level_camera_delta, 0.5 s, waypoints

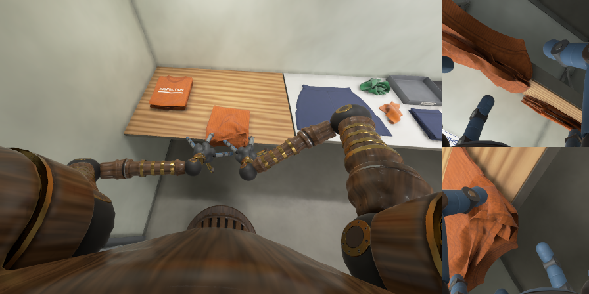R 163 807 458, 14 60 79, -27 79 -55, 104, tips 0 -62 179, 146 0 157, 0 62 179, -143 0 160. L -69 807 478, 21 59 78, -27 80 -53, 105, tips 0 62 179, 146 0 158, 0 -62 179, -146 0 157. Base. Head 5 60. Camera 1631, 0 87 50, 100 0 0

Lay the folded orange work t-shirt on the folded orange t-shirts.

R505516541509501499501t500500500i500500500m500500500r497500497 L505516541509501498501t500499500i500500500m500500500r500500500 B500500500
